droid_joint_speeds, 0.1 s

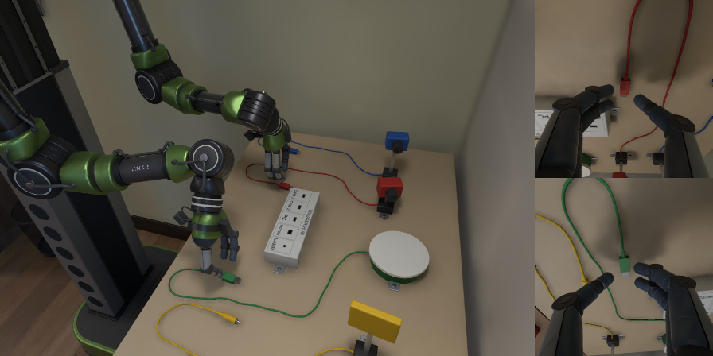R joints -16 3 96 -41 -103 -77, 495 -183 61, 12 0 -99, 5 100 0, 28, tips 0 -23 146, 12 22 146, -12 22 146. L joints -19 8 91 -41 -100 -81, 523 151 61, 12 -1 -99, 9 100 0, 27, tips 0 23 146, 12 -22 147, -12 -22 147. Torso joints 717. Base. Camera 778 -610 705, -28 72 -64, 94 32 -5

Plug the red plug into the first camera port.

[0.00, 0.00, 0.00, 0.00, 0.00, 0.00, 0.78, 0.000, 0.000, 0.000, 0.000, 0.000, 0.000, 0.000, 0.000, 0.000, 0.01, 0.04, -0.35, 0.02, 0.24, 0.19, 0.78, 0.000, 0.000, 0.000, 0.000, 0.000, 0.000, 0.000, 0.000, 0.000, 0.000, 0.000, 0.000, 0.00]
